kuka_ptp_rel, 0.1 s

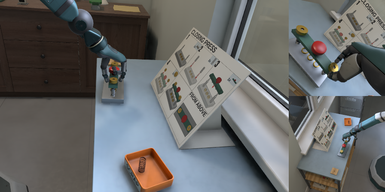R joints 15 28 107 8 0, 629 -133 96, 0 0 -100, 97 -25 0, 20, tips 15 23 125, 15 71 125, 6 44 72. Torso joints 485. Camera 287 -837 502, 49 71 -51, 85 -51 10

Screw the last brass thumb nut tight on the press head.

PTP_REL {A1 0.00, A2 0.07, A3 0.00, A4 -0.07, A5 0.00}
GRIP(22.4)
